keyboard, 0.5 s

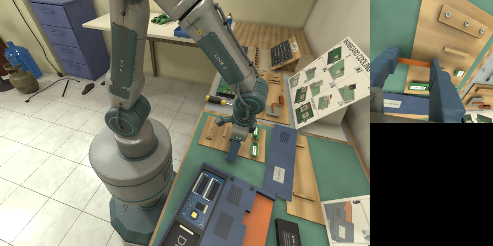R 196 516 408, 6 98 17, 32 -18 93, 68. Base. Camera 1360, 1 72 70, 100 -2 0

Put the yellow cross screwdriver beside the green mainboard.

> a7 r9 w71 e1 x6
